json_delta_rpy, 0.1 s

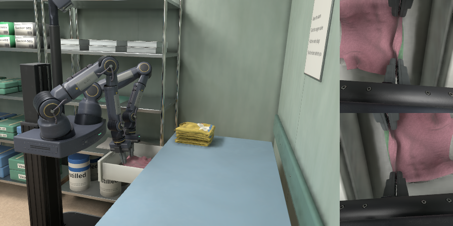R 325 59 766, 13 18 -98, 99 -3 12, 2. L 324 159 766, 12 -18 -98, -99 3 -13, 3. Base. Camera 933 -1294 1409, -25 94 -24, 97 26 3

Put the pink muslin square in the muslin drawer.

{"right": {"position": {"x": -2.6, "y": -0.1, "z": -0.8}, "rotation": {"roll": -0.1, "pitch": 0.9, "yaw": 0.0}, "grip": 0.04}, "left": {"position": {"x": -2.7, "y": -0.4, "z": -0.4}, "rotation": {"roll": 0.4, "pitch": 0.9, "yaw": 0.2}}}
